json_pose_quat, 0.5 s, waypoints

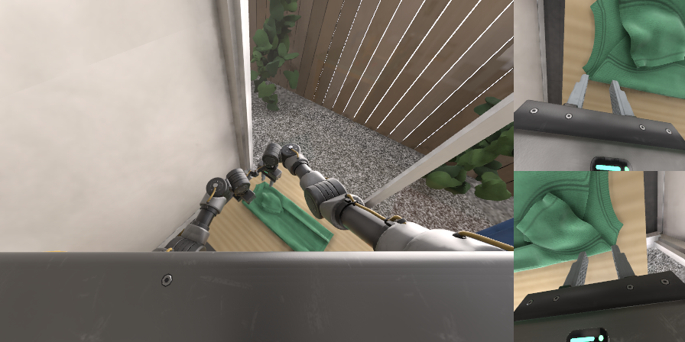R 540 -54 63, -7 5 -100, 68 73 -1, 42. L 444 53 70, 9 -8 -99, -68 -73 0, 38. Base. Head 0 58. Camera 118 0 839, 53 0 -85, 0 -100 0
{"right": {"position": [0.540, -0.054, 0.063], "rotation": [0.042, -0.366, -0.930, -0.011], "gripper": 0.042}, "left": {"position": [0.444, 0.053, 0.070], "rotation": [0.022, 0.929, -0.366, 0.056], "gripper": 0.038}, "base": [0.000, 0.000, 0.000], "head": [-0.001, 1.013]}

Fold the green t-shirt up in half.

{"right": {"position": [0.540, -0.052, 0.017], "rotation": [0.039, -0.366, -0.930, 0.006]}, "left": {"position": [0.447, 0.054, 0.019], "rotation": [0.032, 0.930, -0.364, 0.036], "gripper": 0.040}}
